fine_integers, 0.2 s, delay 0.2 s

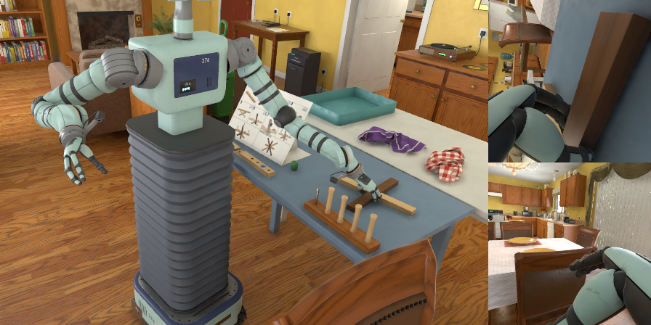R 273 -473 1111, 71 23 -66, 52 -81 28, 81, tips 13 -10 103, 18 89 104, 3 90 105. L 561 450 816, 1 52 -86, -100 0 -1, 30, tips 12 -16 105, 20 -58 105, 5 -58 105. Base. Camera 1119 -801 1606, -62 63 -47, 69 72 5
27264,-47259,111117,26681,9646,12805,8060,1260,-1033,10330,1784,8897,10429,338,8961,10529,56084,44964,81589,-19145,19092,5242,2997,1178,-1568,10452,2007,-5808,10526,529,-5842,10506,0,0,0

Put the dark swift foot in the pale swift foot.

27272,-47252,111117,26674,9643,12823,8060,1258,-1031,10331,1784,8896,10429,337,8960,10529,56063,44964,81579,-19137,19085,5254,3633,1189,-1199,10473,1918,-6151,10537,480,-6172,10559,19,-7,1
